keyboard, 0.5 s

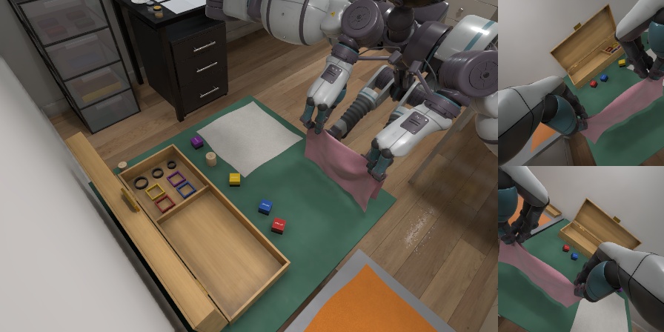R 192 516 553, -3 100 0, -70 -2 -71, 0, tips 22 45 154, 31 62 155, 6 59 154. L 313 515 407, 1 100 -2, 82 1 57, 0, tips 21 -46 154, 30 -63 155, 6 -60 154. Base. Camera 675, 2 78 62, 100 -2 0

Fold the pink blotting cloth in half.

R> a17 f32 s15 L> a18 f32 s15
